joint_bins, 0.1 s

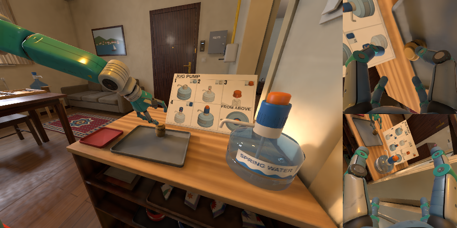R joints 20 107 52 140 -54 60 -60, 252 -194 523, 63 60 -50, 73 -68 10, 126, tips 0 -73 123, 72 0 123, 0 72 123, -72 0 123. L joints 45 86 -65 123 -142 43 -71, 483 370 112, 65 -10 -75, -63 -62 -47, 73, tips 0 43 123, 43 0 123, 0 -43 123, -44 0 123. Torso joints 405. Head 35 22. Camera 152 54 295, 76 54 -37, 58 -82 0

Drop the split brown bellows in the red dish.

128 128 128 128 128 128 128 255 128 128 128 128 128 128 128 128 128 128 128 128 127 128 128 128 126 127 129 150 128 128 128 128 128 128 128 128 128 128 128 128 128 128 128
